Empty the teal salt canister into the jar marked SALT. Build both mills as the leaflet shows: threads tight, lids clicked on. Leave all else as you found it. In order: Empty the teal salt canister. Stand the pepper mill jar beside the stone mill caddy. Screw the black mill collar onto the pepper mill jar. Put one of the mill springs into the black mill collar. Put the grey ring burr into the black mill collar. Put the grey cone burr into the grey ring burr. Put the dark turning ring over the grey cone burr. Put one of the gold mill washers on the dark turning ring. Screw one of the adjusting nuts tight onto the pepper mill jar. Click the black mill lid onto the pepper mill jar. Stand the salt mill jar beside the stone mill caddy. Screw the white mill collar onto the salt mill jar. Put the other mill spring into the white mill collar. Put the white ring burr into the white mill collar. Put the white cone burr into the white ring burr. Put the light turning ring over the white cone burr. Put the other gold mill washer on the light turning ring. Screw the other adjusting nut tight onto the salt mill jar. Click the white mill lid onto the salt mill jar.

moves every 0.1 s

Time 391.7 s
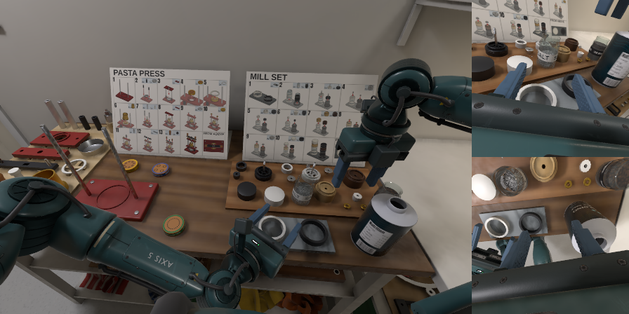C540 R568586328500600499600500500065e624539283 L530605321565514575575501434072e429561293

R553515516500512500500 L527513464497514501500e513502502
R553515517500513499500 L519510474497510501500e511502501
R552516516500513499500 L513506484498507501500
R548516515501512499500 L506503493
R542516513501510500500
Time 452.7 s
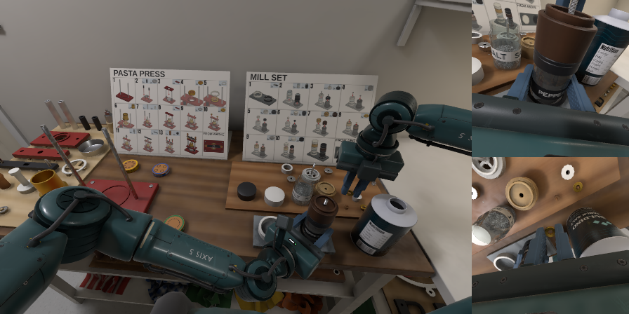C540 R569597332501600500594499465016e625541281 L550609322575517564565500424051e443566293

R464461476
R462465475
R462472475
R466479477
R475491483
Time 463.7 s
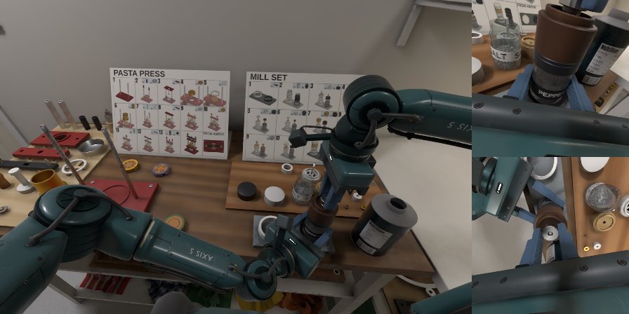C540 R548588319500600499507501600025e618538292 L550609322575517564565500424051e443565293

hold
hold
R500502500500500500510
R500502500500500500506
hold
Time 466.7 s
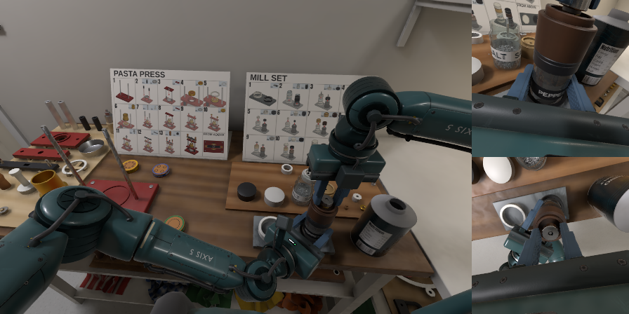C540 R542591316500600500600500494031e612543291 L543612320574517565566500425051e437568290

R500500500500439500500
R500500500500439500500e500498500 Le500500501
R500499500500442500500
R500499500500455500500
R500500500500472500469
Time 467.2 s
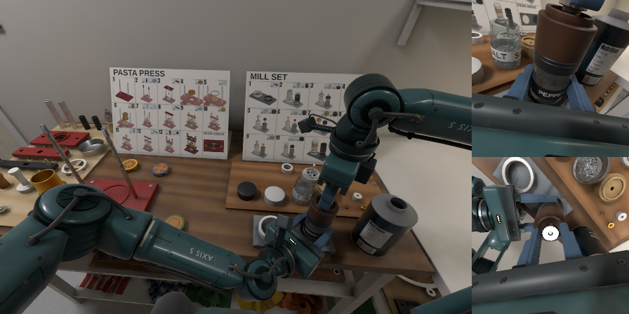C540 R548587319500600500555500583031e618539292 L550608322574517564565500424051e443565293

R500500500500487500500
R500500500
hold
R500500500500504500500
R500500500500523500500
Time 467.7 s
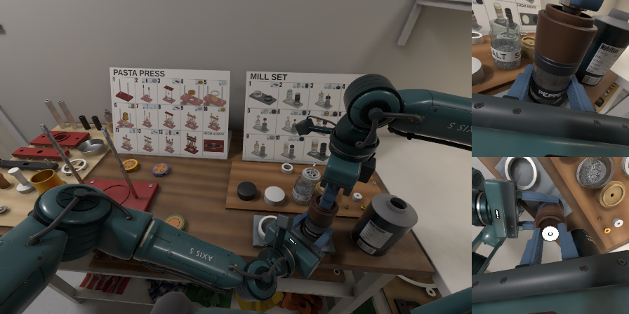C540 R548588319500600500551500586025e618540292 L550609322575517564565500424051e443565293

R500500500500544500500
R500500500500555500500
R500500500500558500500e499497499
R500500500500558500500
R500500500500558500500
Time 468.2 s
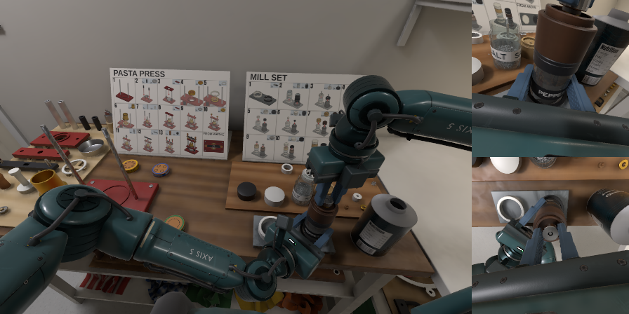C540 R548588319501600500600499502025e618539292 L550609322575517564565500424051e443565293

R500500500500558500500
R500500500500558500500
R500500500500558500500
R500500500500558500500e499497498
R500500500500558500500
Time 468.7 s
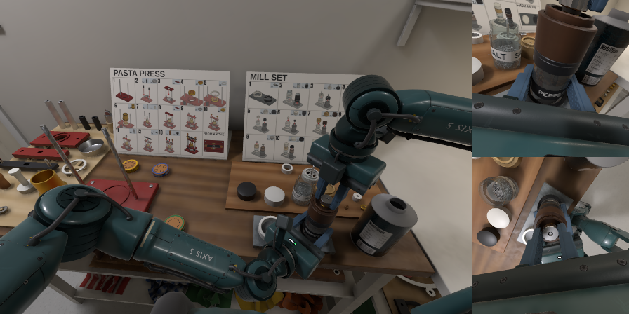C540 R548588319501600499552499415025e618539293 L550609322575517564565500424051e443565293

R500500500500558500500
R500500500501558500500
R499500500501558500500
R499500500501558500500
R500500500501558500500
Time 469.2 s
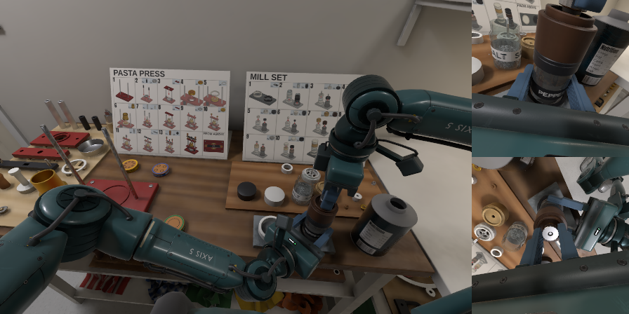C540 R548588319501600499462500408025e618539293 L550609322575517564565500424051e443565293

R500500500501558500500e501498498
R500500500500559500500
R500500501500558500500
R500500500500558500500
R500500500501558500500e499497499
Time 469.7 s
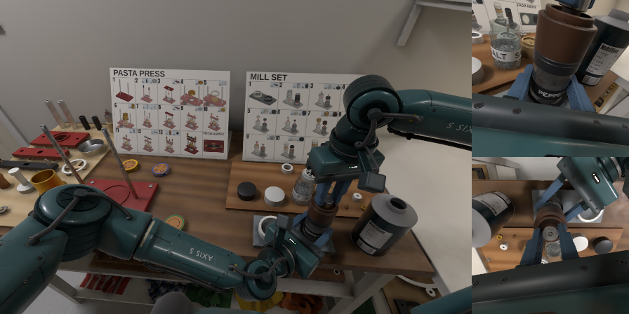C540 R548588319500600499400500497025e618539292 L550609322574517564565500424051e443565293

R500500500501558500500
R500500500500558500500
R500500501500558500500
R500500500500558500500
R500500500500558500500
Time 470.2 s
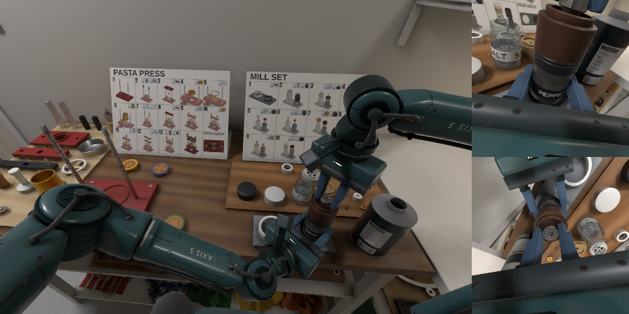C540 R548588319500600499446501584025e618539292 L550609322574517564565500424051e443565293

R500500500500558500500e500496499
R500500500500555500500
R500500500500535500500
R500500500500514500500
hold
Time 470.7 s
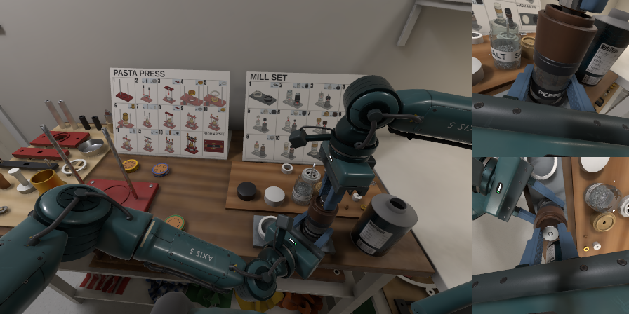C540 R548588319500600499506501600025e618538292 L550609322574517564565500424051e443565293

hold
R500500500500500500510
R500500500500500500507
hold
hold
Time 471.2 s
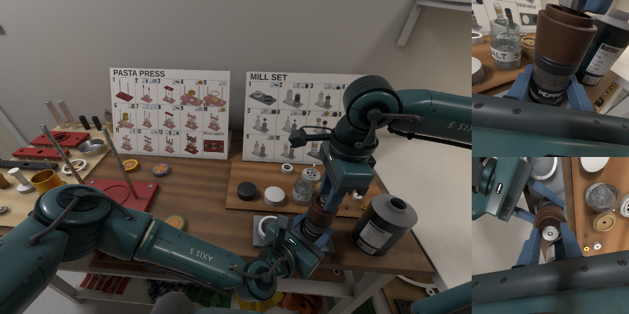C540 R548588319500600499507501600032e618538292 L550609322574517564565500424051e443565293

R500500500500496500500
R500500500500476500500
R500500500500453500500
R500500500500441500500
R500500500500439500500
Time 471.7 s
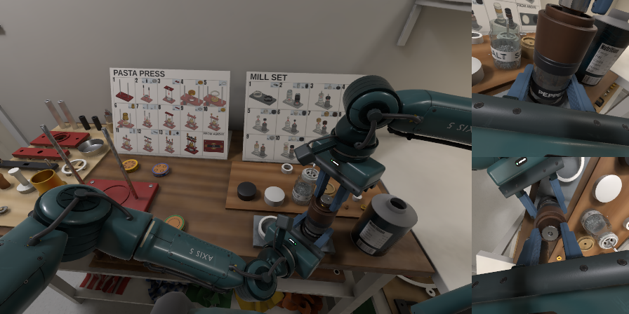C540 R548588319500600499453501588032e618539292 L550609322574517564565500424051e443565293

R500500500500439500500
R500500500500439500500e499499500
R500500500500439500500
R500500500500439500500
R500500500500439500500
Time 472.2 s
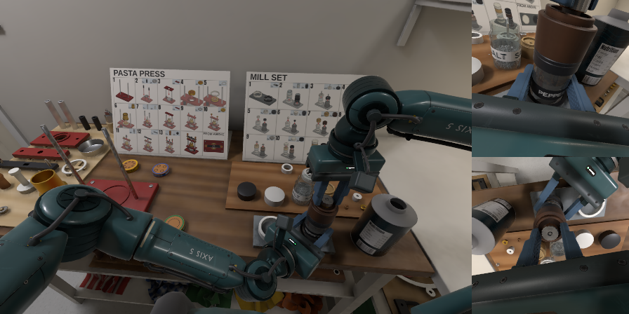C540 R548588319501600499401500488032e618539293 L550609322575517564565500424051e443565293

R500500500500439500500
R500500500500439500500e500498499
R500500500500439500500
R500499500500439500500
R501500500500439500500
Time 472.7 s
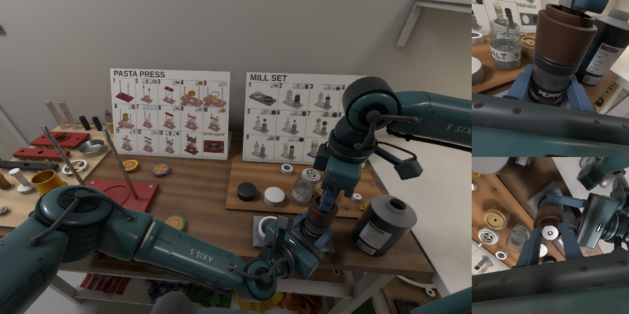C540 R548588319501600500465500406032e618540293 L550609322575517564565500424051e443565293

R500500500500439500500
R500500500500439500500
R500500500499439500500e500498500 Le500501500
R500500500499439500500
R500500500500439500500
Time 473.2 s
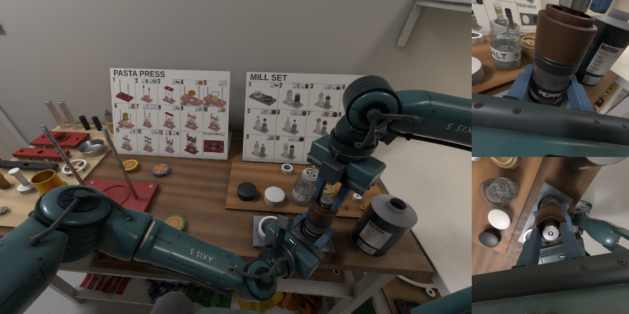C540 R548588319500600499567499426032e618539292 L550609322574517565565500424051e443565293

R500500500500439500500
R500500500500439500500
R500500500500439500500e500498500 Le500501500
R500500500500439500500
R500500500500439500500
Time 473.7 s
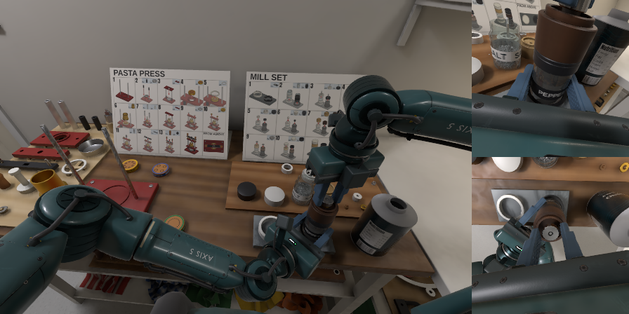C540 R548588319500600500597500526032e618539292 L550609322574517564565500424051e443565293

R500500500500439500500
R500500500500442500500
R500500500500456500500
R500500500500472500469
R500500500500487500500
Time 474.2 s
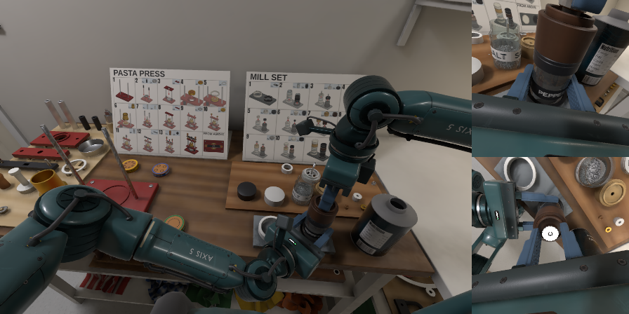C540 R548588319500600500551500586026e618540292 L550609322575517564565500424051e443565293

hold
hold
R500500500500504500500
R500500500500523500500e500497501
R500500500500544500500
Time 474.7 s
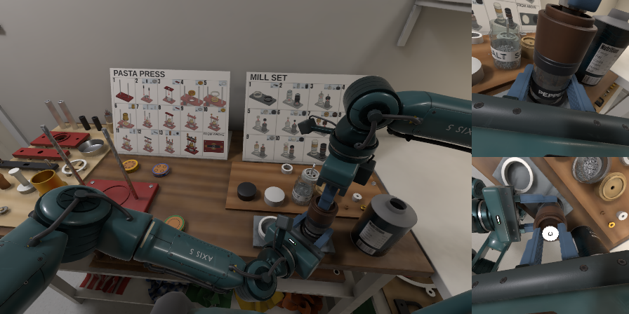C540 R548588319500600500567500574024e618540292 L550609322575517564565500424051e443565293

R500500500500555500500
R500500500500558500500
R500500500500558500500
R500500500500558500500e500497500 Le500500501
R500500500500558500500
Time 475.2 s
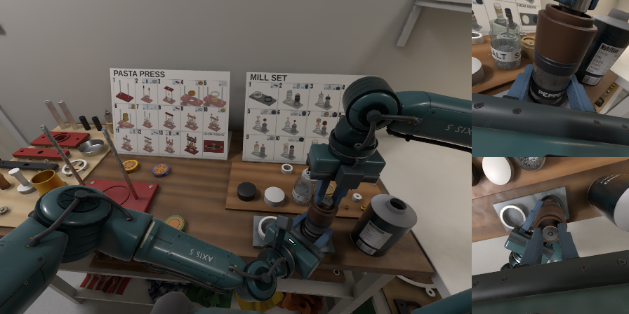C540 R548588319501600500600499491024e618540293 L550609322575517564565500424051e443565293

R500500500500558500500
R500500500500558500500
R500500500500558500500
R500500500500558500500
R500500500500558500500e501498498
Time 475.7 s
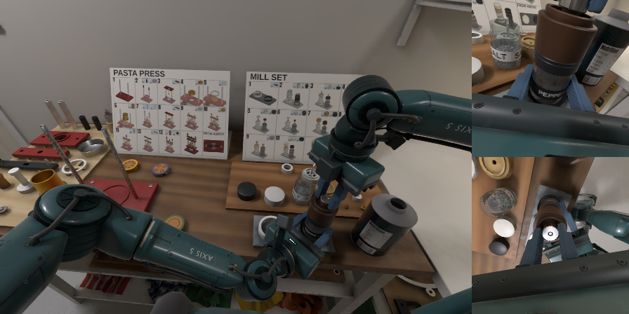C540 R548588319501600499533499406024e618540293 L550609322575517564565500424051e443565293

R500500500501558500500
R500500500501558500500
R500500500501558500500
R500500500500558500500
R500500500500558500500e500498499
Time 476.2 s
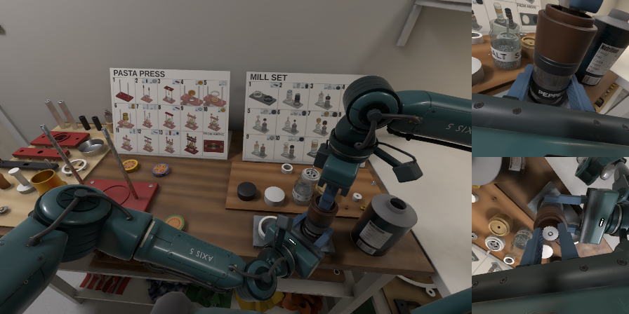C540 R548588319500600499435499424024e618540292 L550609322574517564565500424051e443565293

R500500500501558500500
R500500500501558500500
R500500500500558500500
R500500500500558500500
R500500500500558499500e499497501 Le500501500
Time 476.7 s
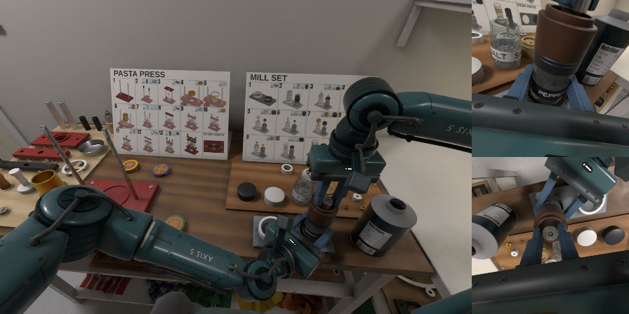C540 R548589319500600500402500517024e618540292 L550609322574517564565500424051e443565293

R500500500500558500500
R500500501500559500500
R500500500500558500500
R500500500500558500500
R500500500500558500500
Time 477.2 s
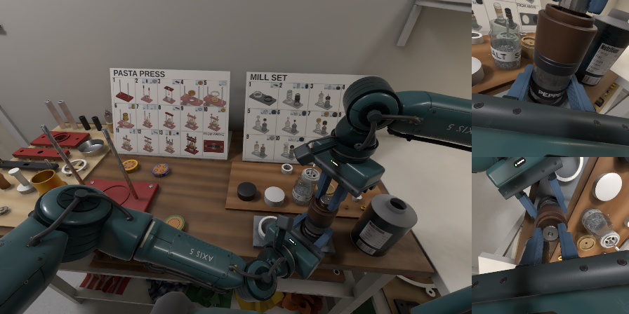C540 R548588319500600499466501594024e618539292 L550609322574517564565500424051e443565293

R500500500500554500500e500497500 Le500501500
R500500500500535500500
R500500500500514500500
hold
hold
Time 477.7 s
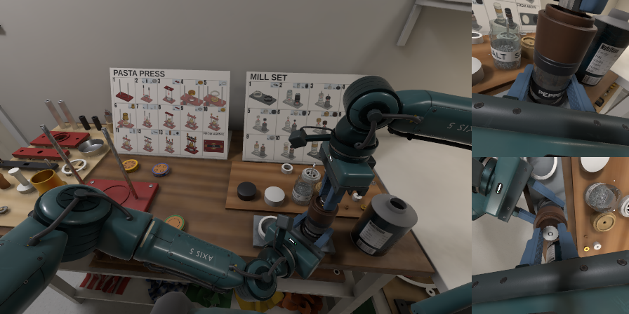C540 R548588319500600499506501600024e618538292 L550609322574517564565500424051e443565293

R500500500500500500510
R500500500500500500507
hold
hold
R500500500500496500500
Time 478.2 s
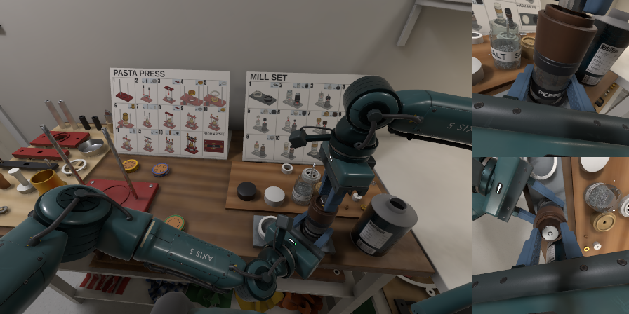C540 R548588319500600499506501600031e618538292 L550609322575517564565500424051e443565293

R500500500500477500500
R500500500500457500500
R500500500500446500500
R500500500500444500500
R500500500500444500500
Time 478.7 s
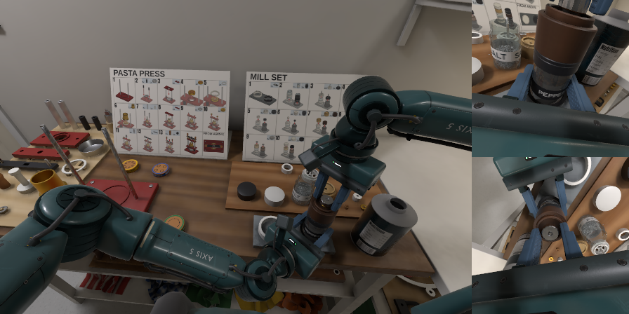C540 R548588319500600499432501573031e618539292 L550609322575517564565500424051e443565293

R500500500500444500500e500498499
R500500500500444500500
R500500500500443500500
R500500500500443500500
R500500500500444500500
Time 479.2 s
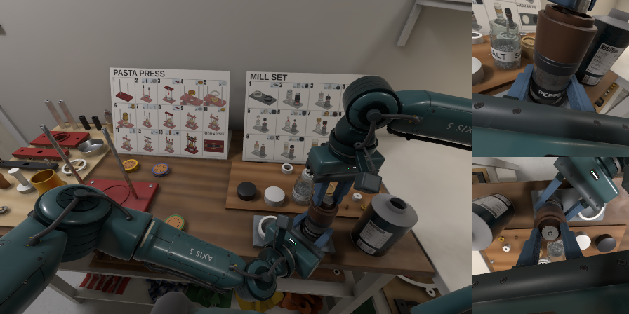C540 R548588319501600499400500491031e618539292 L550609322575517564565500424051e443565293

R500500500500444500500
R500500500500444500500e499497499
R500500500500444500500
R500499500500444500500
R500500500500443500500
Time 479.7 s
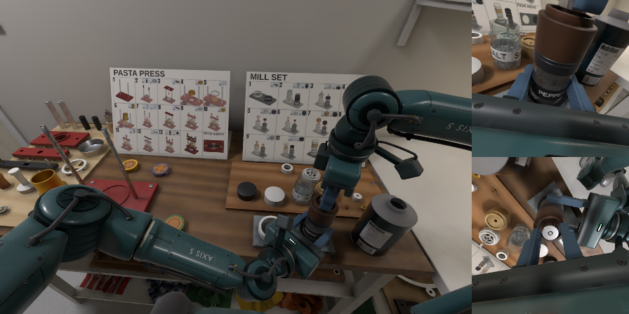C540 R548588319501600500463500407031e618539293 L550609322575517564565500424051e443565293

R500500500499446500500
R500500500500458500500
R500500500500473500469
R500500500500487500500
R500500500
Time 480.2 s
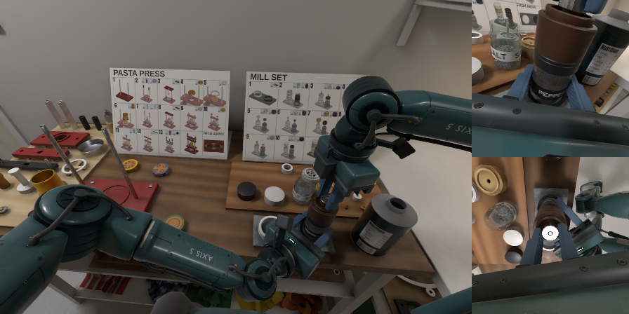C540 R548588319501600499517499401024e618540293 L550609322574517564565500424051e443565293

hold
R500500500500504500500
R500500500500525500500
R500500500500547500500e501497498
R500500500500559500500
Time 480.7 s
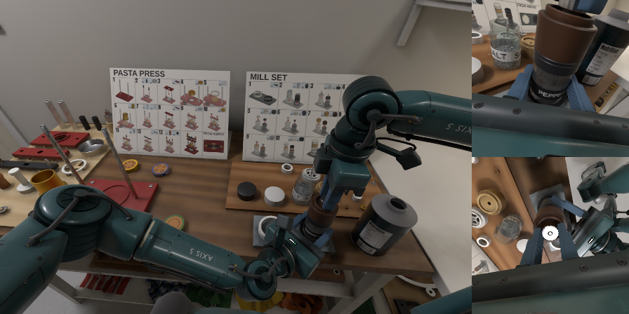C540 R548588319501600499483499401024e618539293 L550609322575517564565500424051e443565293

R500500500500562500500
R500500500500562500500
R500500500500562500500
R500500500500562500500
R500500500500562500500e500497499
